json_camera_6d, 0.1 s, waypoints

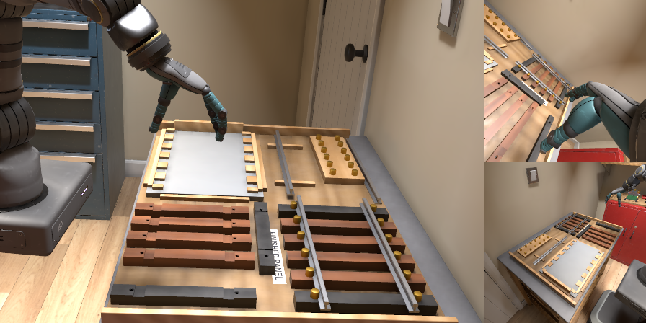R -83 -48 848, -6 91 41, 100 8 -3, 81, tips 13 -10 103, 18 89 104, 3 90 105. Base. Camera 578, 6 -91 -41
{"arm": {"position": [-0.083, -0.048, 0.848], "rotation": [0.062, -0.410, 0.910, 0.996, 0.080, -0.032], "gripper": 0.081, "thumb": [0.013, -0.010, 0.103], "index": [0.018, 0.089, 0.104], "middle": [0.003, 0.090, 0.105]}, "base": [0.000, 0.000, 0.000]}

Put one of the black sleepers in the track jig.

{"arm": {"position": [-0.084, -0.049, 0.848], "rotation": [0.062, -0.410, 0.910, 0.996, 0.080, -0.032], "gripper": 0.081, "thumb": [0.013, -0.010, 0.103], "index": [0.018, 0.089, 0.104], "middle": [0.003, 0.090, 0.105]}, "base": [0.022, -0.007, 0.041]}
